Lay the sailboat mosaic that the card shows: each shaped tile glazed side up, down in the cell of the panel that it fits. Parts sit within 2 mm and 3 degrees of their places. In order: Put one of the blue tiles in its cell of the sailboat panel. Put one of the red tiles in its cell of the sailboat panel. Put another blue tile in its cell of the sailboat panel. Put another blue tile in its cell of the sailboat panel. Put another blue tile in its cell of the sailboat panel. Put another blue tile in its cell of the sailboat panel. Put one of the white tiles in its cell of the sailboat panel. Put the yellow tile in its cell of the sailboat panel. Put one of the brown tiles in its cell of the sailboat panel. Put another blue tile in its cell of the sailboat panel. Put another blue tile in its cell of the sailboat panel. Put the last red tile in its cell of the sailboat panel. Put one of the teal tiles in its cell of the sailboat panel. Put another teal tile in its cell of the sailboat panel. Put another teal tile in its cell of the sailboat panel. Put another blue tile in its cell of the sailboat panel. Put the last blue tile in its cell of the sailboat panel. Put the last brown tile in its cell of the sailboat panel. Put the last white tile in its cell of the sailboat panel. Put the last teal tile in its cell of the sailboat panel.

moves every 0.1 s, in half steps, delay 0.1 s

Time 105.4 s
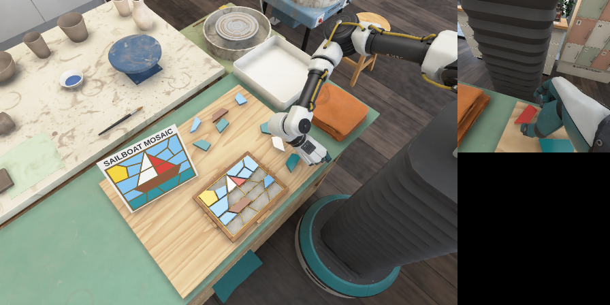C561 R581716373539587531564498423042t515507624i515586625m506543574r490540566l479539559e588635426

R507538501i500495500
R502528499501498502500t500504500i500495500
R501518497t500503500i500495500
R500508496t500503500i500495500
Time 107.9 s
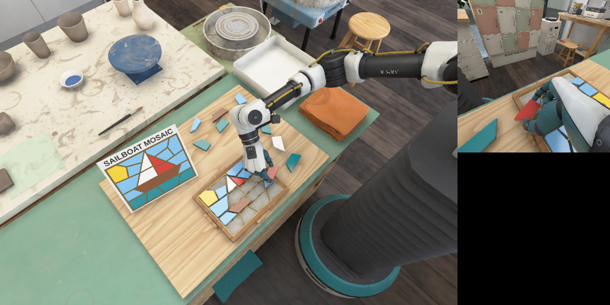C561 R533715352550586489480498402027t515517624i515574625m507545563r490542556l478542551e584652411

R420500467501546502500
R441502475501532502500
R462506482501522502500
R483510490501512502500
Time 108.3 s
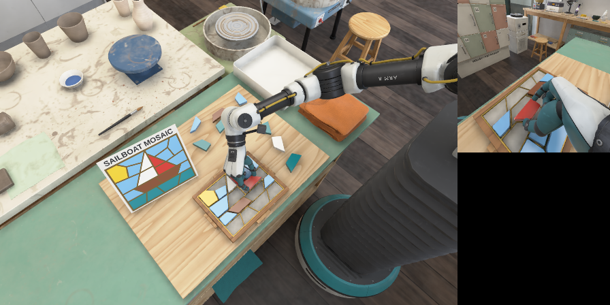C561 R517715345545586475453499412028t515517624i515574625m506545562r490542556l478542551e580657403

R496512495
R502506499
hold
hold
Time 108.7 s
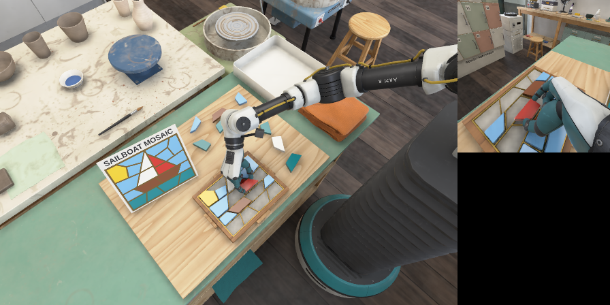C561 R516718344543586473450498413028t515517624i515574625m506545562r490542556l478542551e580659400

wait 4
R503496501
hold
hold
hold
R503508497501500502500
R503518497
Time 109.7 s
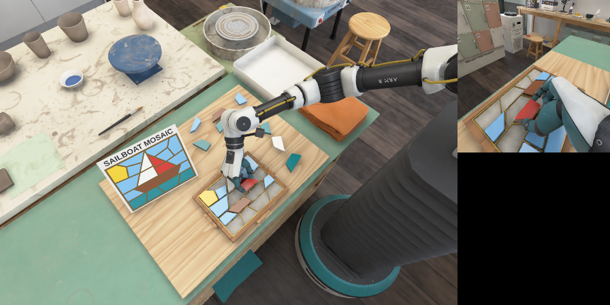C561 R516718345543586474450499413028t515517624i515574625m506545562r490542556l478542551e580658400

R503514497
hold
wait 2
R502496499t501507499i501494499
R502498499t500499500i500499500
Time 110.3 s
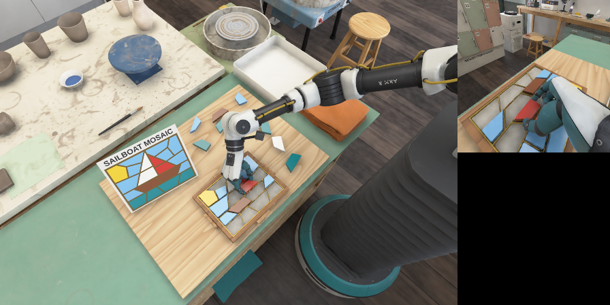C561 R516721344542587474450498413028t515517624i515574625m506545562r490542556l478542551e581660398

R502498499t500498500i500502500
R502496499t500496500i500504500
R502488499t500490500i500512500m500499503r500499502l500499501
R502480499t500488500i500515500m500499506r500499506l501498505
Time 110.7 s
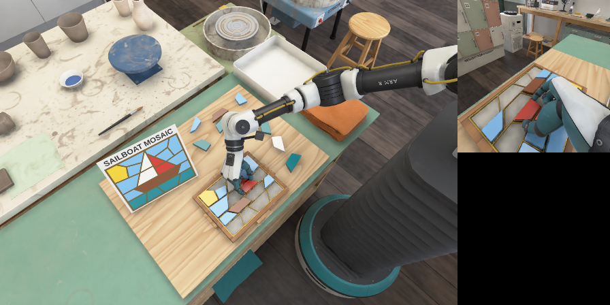C561 R516721344543587474450498413033t515514624i515577625m506545562r490542556l478542551e580660398

R502472499t500492500i500511500r500499505l500499503
R502470504501502502500m500500506l501498506
R495474528502504506500m500500506r500500502
R485480556507506510500r500500502
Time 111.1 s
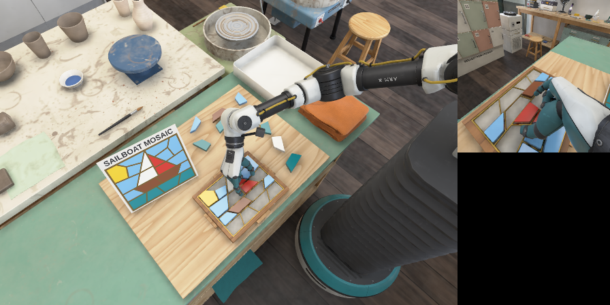C561 R515716345541587474449498414048t515504624i514590626m506544570r490541561l479540556e580658401

R475488585509508516500i500499500m500500503r500500502l500500502
R471494604512508519500r500500502
R468498614513510520500r500500502
R469498616516510522500r500500502
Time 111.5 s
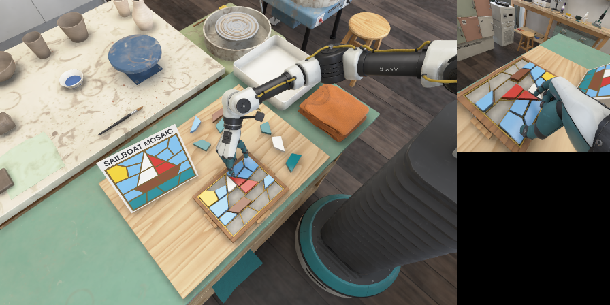C561 R509715365529593479445498417048t515504624i515589626m506544574r490541564l479539559e581649412

R470498613516510522500
R470496613516510522500
R470496613515510520500
R471496610517510519500
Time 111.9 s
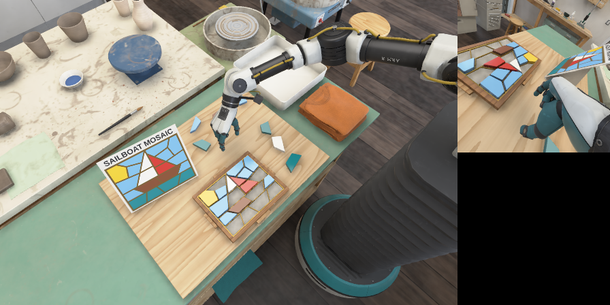C561 R501715389513598487439498421048t515504624i515589626m506544574r490541565l479539559e581637419

R476498597516508517500
R480498580513508514500
R488496558508506509500
R492496538507504506500
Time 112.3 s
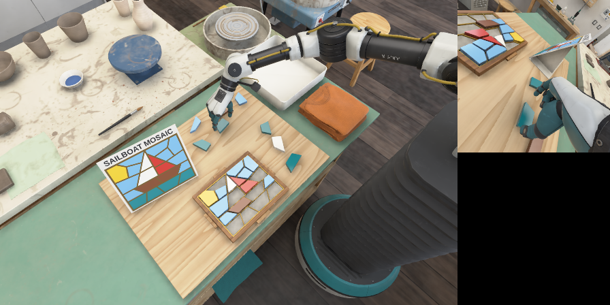C561 R494716410501600496434498425048t515504624i515589626m506544574r490541565l479539559e580635420

R498496516
R503496503503500503500
hold
hold
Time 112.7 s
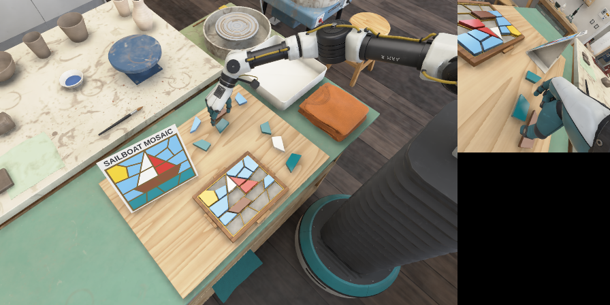C561 R493716414499600499434498425048t515504624i515589626m506544574r490541565l479539559e580635419

hold
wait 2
R507494495
R508494494
hold
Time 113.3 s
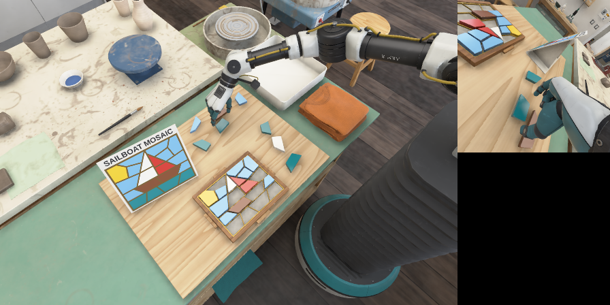C561 R493716414499600499434499425048t515504624i515589626m506544574r490541565l479539559e580635420

hold
hold
R491492499497520497500
R477492503494542496500
R471494504493558494500
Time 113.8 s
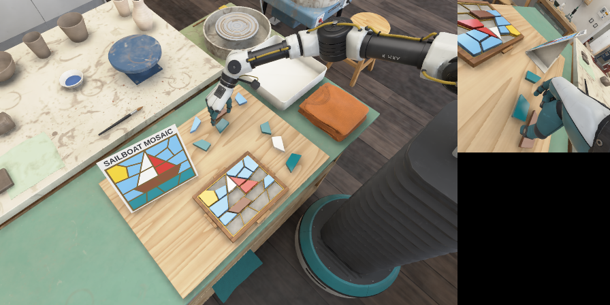C561 R493716414500600498430498429048t515504624i515589626m506544574r490541565l479539559e580634420

R469496504491566495500
R471496504489566496500
R475494502490564498500
R478494501491560499500
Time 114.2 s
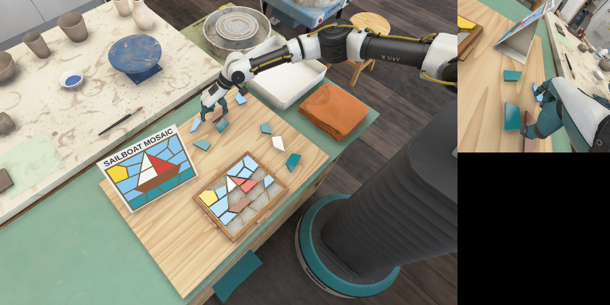C561 R486715415502600491406499466048t515504624i515589626m506544574r490541565l479539559e581636420

R482496499491560499500
R486496497491558499500
R488496497492558501500
R490496498491562504500
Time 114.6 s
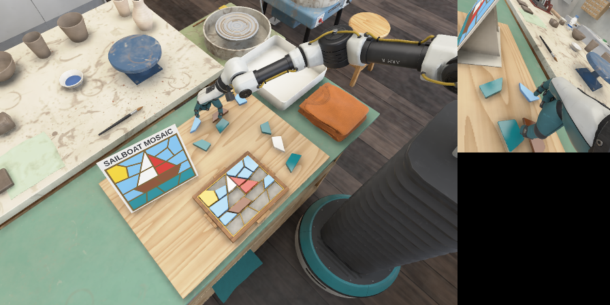C561 R481715415498599484400499509048t515504624i515589626m506544574r490541565l479539559e584641420

R493496499490564507500
R495496498490570507500
R499496498490576507500
R505498496491582510500
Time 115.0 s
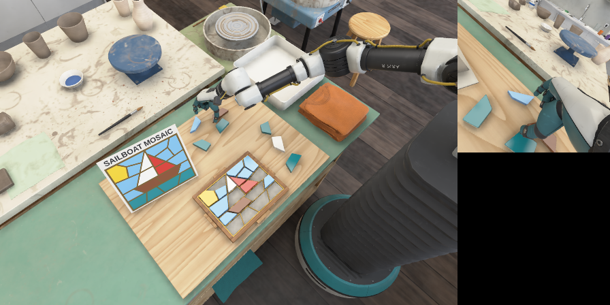C561 R478715415487597480415499553048t515504624i515589626m506544574r490541565l479539559e585648417

R511498495492588512500
R521498493493592514500
R529498492494594516500
R538500488498596516500
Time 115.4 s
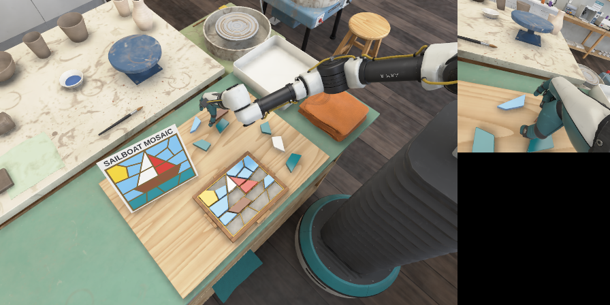C561 R479715415468594489463499593048t515504624i515589626m506544574r490541565l479539559e585658407

R548500484501596517500
R552500480502592514500
R550498481505580511500
R542498482506562508500
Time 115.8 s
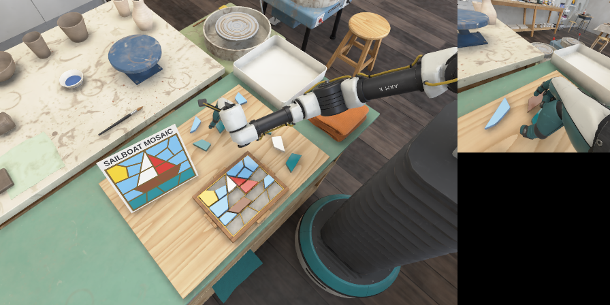C561 R488715413457589514530499595048t515504624i515589626m506544574r490541565l479539559e581665390

R533498486504544505500
R521498493503526503500
R512498497501512502500
hold
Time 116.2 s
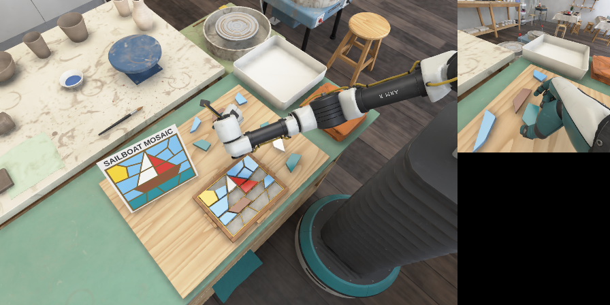C561 R494715411461586531560499580048t515504624i515589626m506544574r490541565l479539559e577665380

R504496500
hold
R503498501t500506500i500496500
R503516501
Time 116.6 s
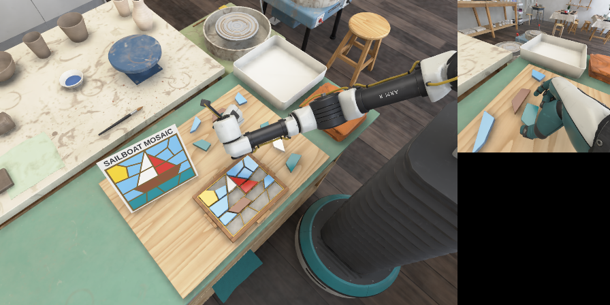C561 R494716411461586532561499579048t515504624i515589626m506544574r490541565l479539559e577665380

R501534502499500498500
R503536501t500505500i500496500
R504526500t500505500
R504516500i500496500
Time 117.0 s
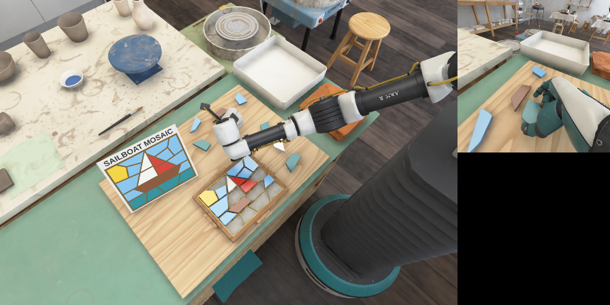C561 R494722411462587531562499579039t515510624i515585626m506544574r490541565l479539559e576664376

R504506498t500504500i500495500
R504498498t500498500
Rt500499500i500499500
Rt500506500i501495500m500500499
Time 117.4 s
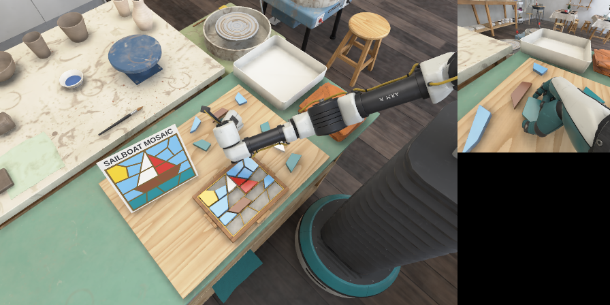C561 R494725411462587531561499579034t515514624i515580626m506544574r490541565l479539559e575664374

Rt501512499i502489499m500500497r500500497l501500497
Rt501515498i502486498
R504492500t501513498m500500497r500500497
R504484500t501515498i501484497m500500497r500500497l501500498
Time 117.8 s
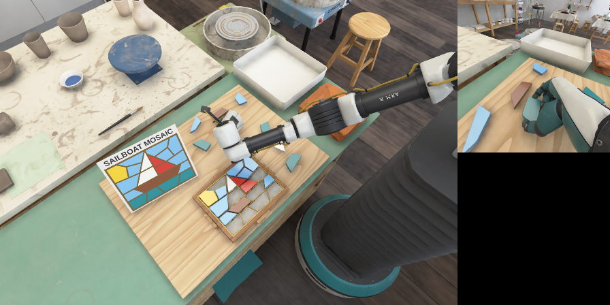C561 R494725411462587531561499579031t515515624i516579626m506544571r490541563l479539557e575664374

R504474500m500500497l500500498
R504464498i501485498m500500497r500500497l500500498
R502458495500498500500m500500497r500500497l500500498
R497462477500480500500
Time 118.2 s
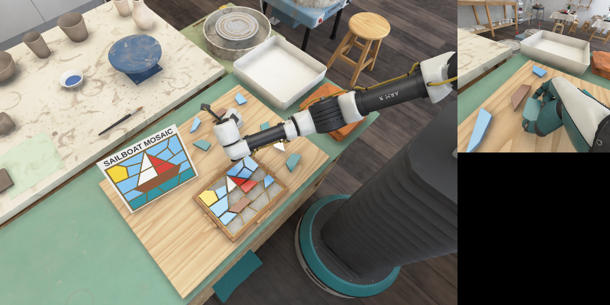C561 R494721411462587531561499579031t515515624i515578625m507544568r490540560l479539555e576665377

R492474456500456500500m500500497r500501497l500501498
R488486431500432500500
R485490413501416502500
R489492403500410500500m500501498r499501499l500501499
